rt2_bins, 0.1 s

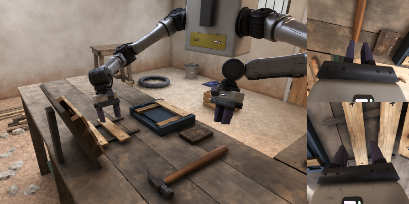R 629 -82 65, 3 34 -94, 100 -10 0, 60. L 423 314 129, 33 8 -94, -10 -99 -12, 20. Base. Camera 1063 655 493, -62 -67 -40, -73 68 -1

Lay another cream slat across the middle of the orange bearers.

0 128 128 128 128 128 128 93 128 128 128 128 128 128 201 128 128 128
